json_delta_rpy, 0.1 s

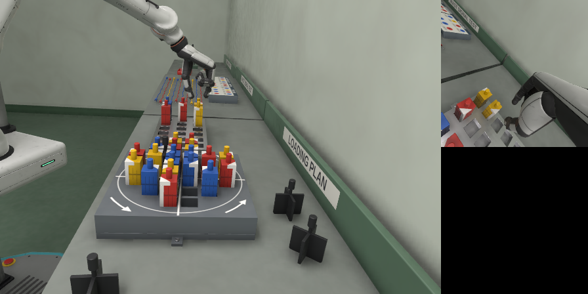R 433 614 177, 3 4 -100, 72 69 5, 21, tips 21 36 177, 22 97 178, 9 61 105, -14 57 94, -30 55 85. Camera 907 -492 443, -29 88 -37, 94 34 7

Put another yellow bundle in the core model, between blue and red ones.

{"arm": {"position": {"x": -4.2, "y": 10.9, "z": -4.2}, "rotation": {"roll": 0.0, "pitch": -0.2, "yaw": 0.2}, "grip": 0.15}}
